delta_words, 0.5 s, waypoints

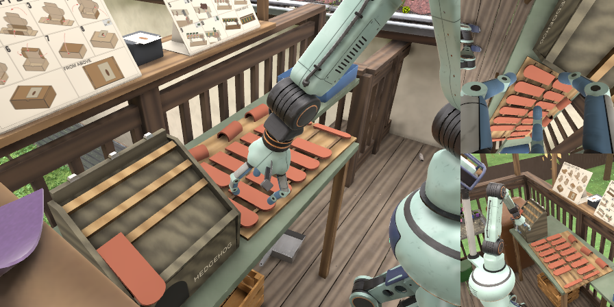R 35 531 628, -27 94 20, -74 -33 59, 77, tips 0 -47 146, 41 24 146, -40 24 146. Base. Camera 728, -3 57 82, 100 4 0

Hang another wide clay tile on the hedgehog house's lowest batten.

R right 74 down 34 away 176 tipnear 4 cw 1 tipright 5 open 1t500500500i500500500m500500500 B500500500
